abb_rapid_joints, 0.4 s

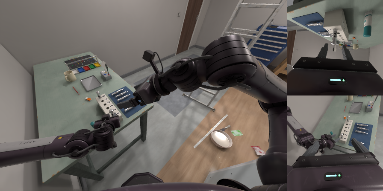R joints 88 48 -56 135 -66 1 -56, 396 23 369, 33 72 -61, 86 -49 -11, 110. L joints 65 60 -101 139 6 -88 98, 454 160 154, 82 16 -55, -21 98 -3, 46. Torso joints 719. Camera 135 -6 629, 70 -6 -71, -8 -100 0
T_ROB_R: MoveAbsJ [88.3,48.5,-55.8,134.7,-65.7,1.2,-55.6], vmax, fine, tool0;
T_ROB_R: g_MoveTo 110.0;
T_ROB_L: MoveAbsJ [65.4,59.9,-101.4,139.0,5.7,-87.8,98.2], vmax, fine, tool0;
T_ROB_L: g_MoveTo 45.7;
Set_torso [718.8];

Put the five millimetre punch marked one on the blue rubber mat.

T_ROB_L: MoveAbsJ [69.3,56.1,-107.3,137.9,-2.2,-90.2,108.5], vmax, fine, tool0;
